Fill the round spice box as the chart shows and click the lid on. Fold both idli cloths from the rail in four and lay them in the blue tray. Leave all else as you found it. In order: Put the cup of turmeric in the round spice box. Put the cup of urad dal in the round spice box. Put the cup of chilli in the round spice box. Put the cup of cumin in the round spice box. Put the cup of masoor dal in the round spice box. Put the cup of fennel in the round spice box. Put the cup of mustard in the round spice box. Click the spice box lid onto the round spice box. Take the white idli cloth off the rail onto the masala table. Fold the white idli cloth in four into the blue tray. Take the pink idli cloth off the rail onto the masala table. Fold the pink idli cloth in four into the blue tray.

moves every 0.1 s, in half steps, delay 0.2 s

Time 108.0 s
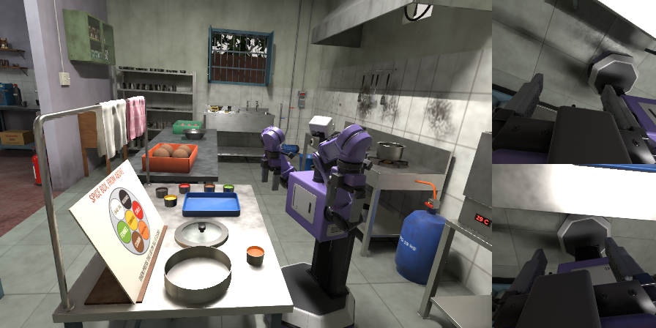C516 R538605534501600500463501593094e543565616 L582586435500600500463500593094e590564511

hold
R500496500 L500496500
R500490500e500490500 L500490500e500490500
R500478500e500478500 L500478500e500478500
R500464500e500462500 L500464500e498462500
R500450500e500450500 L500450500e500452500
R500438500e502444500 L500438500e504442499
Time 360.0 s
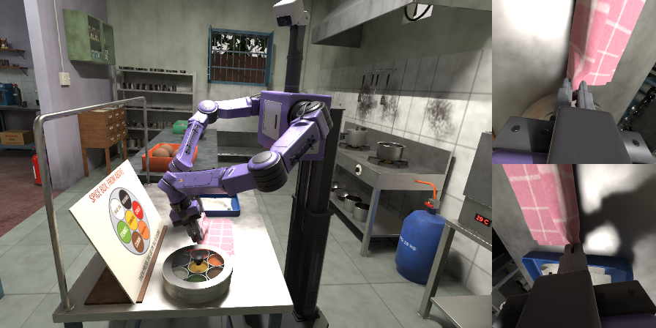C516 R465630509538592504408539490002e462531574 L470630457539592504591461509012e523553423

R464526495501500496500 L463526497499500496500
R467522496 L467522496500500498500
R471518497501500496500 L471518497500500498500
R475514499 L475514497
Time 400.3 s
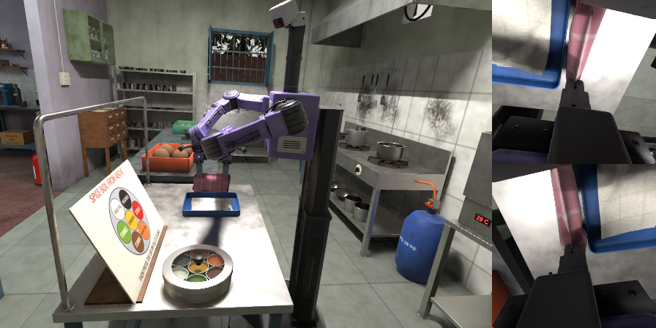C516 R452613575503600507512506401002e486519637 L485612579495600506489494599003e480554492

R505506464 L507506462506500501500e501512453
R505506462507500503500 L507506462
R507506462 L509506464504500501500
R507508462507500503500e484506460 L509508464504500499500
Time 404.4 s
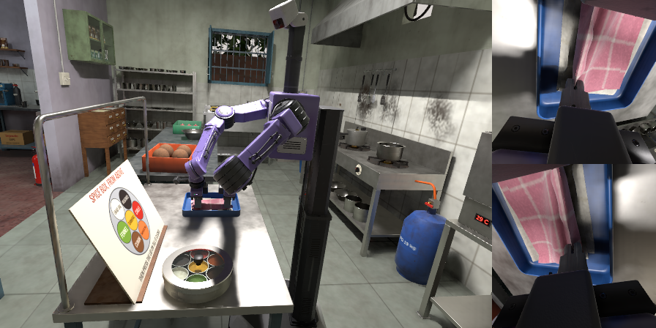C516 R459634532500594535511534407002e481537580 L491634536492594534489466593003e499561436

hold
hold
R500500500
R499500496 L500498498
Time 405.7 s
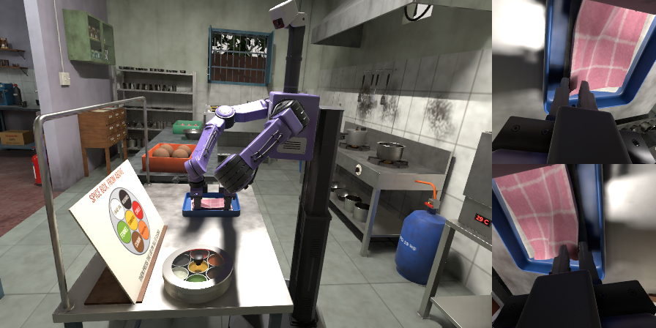C516 R459632529500594535512534407018e482537578 L491632533492594534489466593018e500559433

R501462494496500499500 L501462494494500499500
R501460496494500499500e490478524 L501462496492500500500
R502462498492500500500e489476527 L502462498492500500500e491488504
R500462498492500500500e489478529 L502462498492500500500e491490506
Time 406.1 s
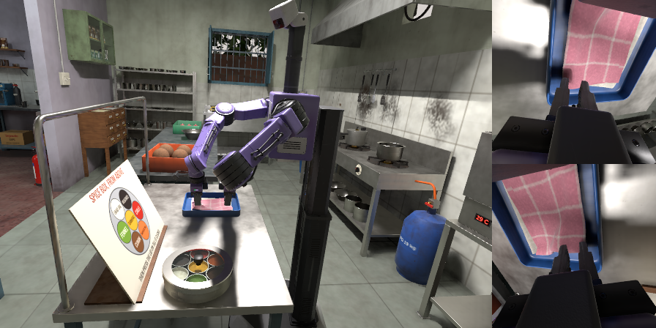C516 R459627527500594533512533406018e481533578 L491627531492594532489467594018e499556432

R500462498489500498500e489474529 L500462500492500500500
R500462498489500498500 L500462498490500500500
R502462498491500498500 L500462498489500498500
R500462500491500498500 L500462500489500498500
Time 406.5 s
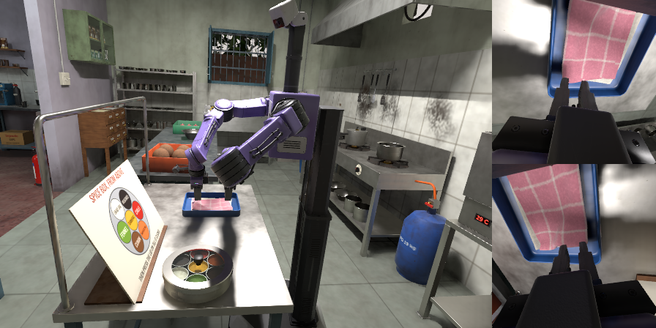C516 R459621527500596528512528405018e480529583 L492621531493596527489472595018e498554433

R502464500492500500500 L500464500491500498500
R500466500492500500500 L500466500492500500500
R502472500494500499500 L500472500
R500478502496500499500 L500478500494500499500
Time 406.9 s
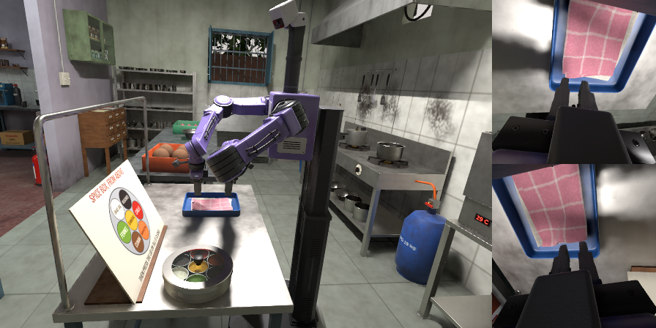C516 R459615527501597524512523404018e478525587 L492615531494597523489477597018e494552435

hold
R500494500
hold
hold
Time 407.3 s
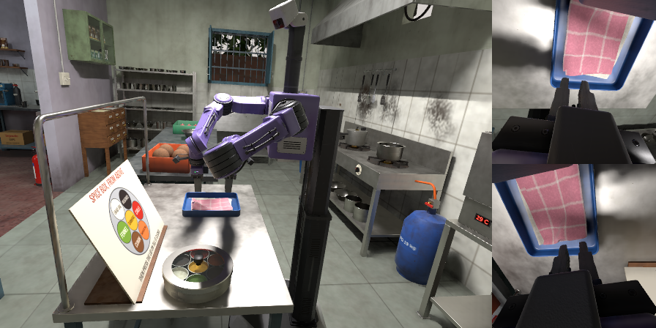C516 R459611527501598521512520403018e478522589 L492611531494598519489480597018e492550436

hold
R500492510496500499514 L502496491498500500514
R498486523494502499528 L503494483494500499528
R495474540487502498500e493484569 L504488469490500500500e506486489
R496468554485502499514e495482589 L504486456484500499514e505482485
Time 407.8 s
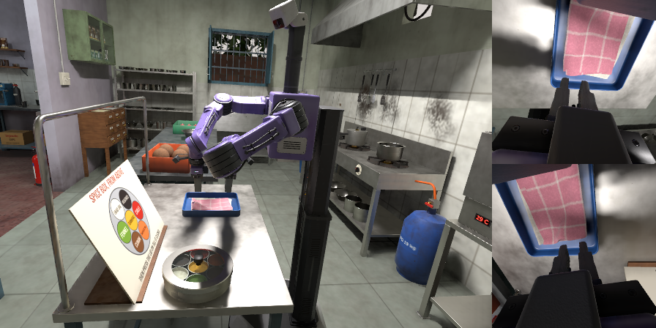C516 R459611527501598520512520403020e478522589 L492611530494598519489480597030e491550436

R495460568479500498500 L503482442479500498500e508476478
R495456580477502496514 L504480434477500496514
R494454587477504496500 L503478428477500496500
R495454591479506496514 L502478426479500498514
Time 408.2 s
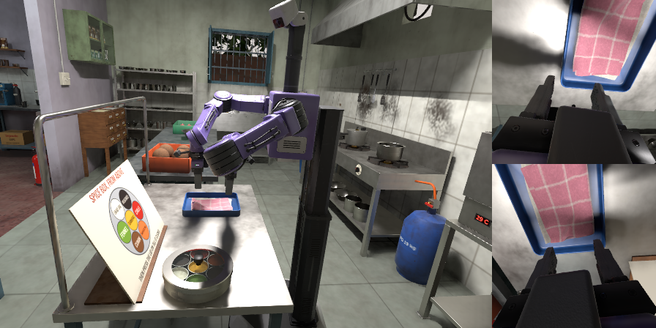C516 R459608533502599515512514402060e477519602 L492610526494599514489486598060e492547434

R499456592487510498500e532480614 L498478425485500499500
R505458593494516499506 L492480426492498500506
R516462595498520498500 L482480426496498499500
R525464597500522498500 L472480426e562470441
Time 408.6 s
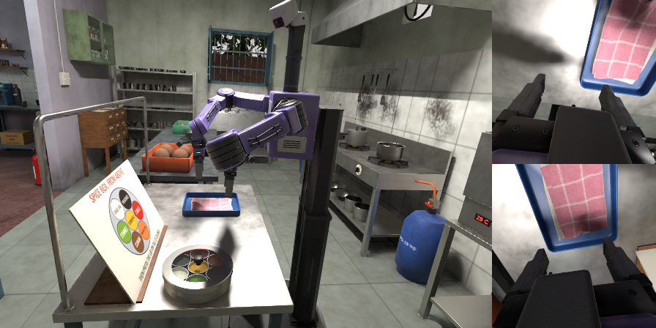C516 R457600548504600501509501400088e480515622 L492606513496600502489498599088e495542429

R533466598500522498500 L461480426498498500500
R539468598502522498500 L457480427
R542472592502522500500e563482584 L454482431498496500500
R542478584502520498500 L456484439
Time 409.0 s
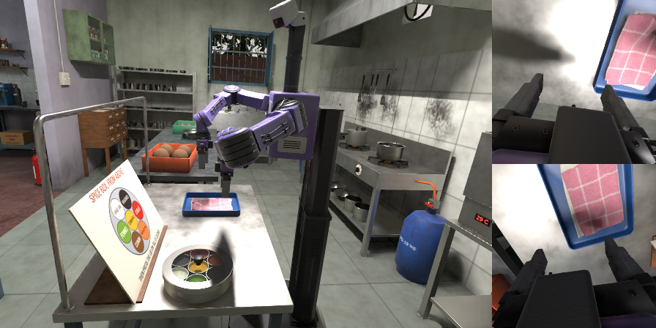C516 R460594561504600499500499400094e487511637 L490603503496600500488499599094e504536419

R537484566502516498500 L462488448
R528488552502512498500 L468490461
R519494533 L479494476
R509496517502504500500
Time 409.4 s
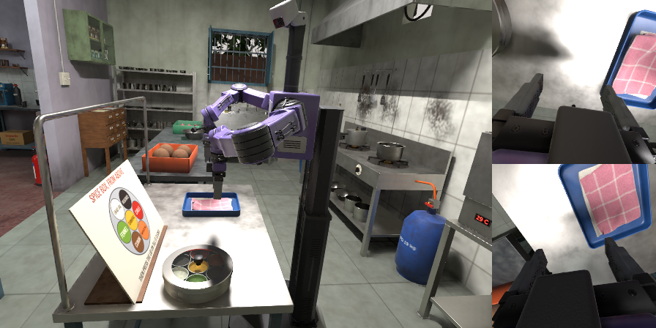C516 R467589576504600498487499401094e497509650 L482600492496600500486500599094e512532414

hold
R502500502
hold
hold
